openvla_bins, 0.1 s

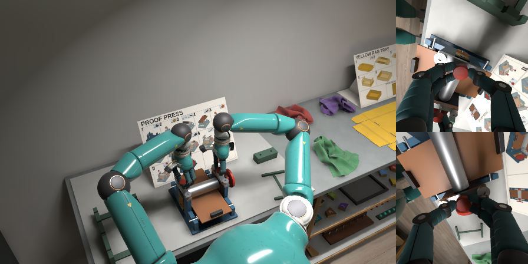R 88 148 1409, 0 77 63, -14 -63 77, 19, tips 0 -17 144, 12 18 146, -12 19 146. L -58 188 1360, -1 78 63, -72 -43 54, 19, tips 0 18 144, 12 -18 146, -12 -18 146. Base. Camera 1177, 0 -78 -63

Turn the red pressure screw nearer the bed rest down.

127 127 128 129 162 156 9 128 128 128 128 128 128 128 128 128 129 128 128 128 163 157 8 128 128 128 128 128 128 128 128 128 128 128 128
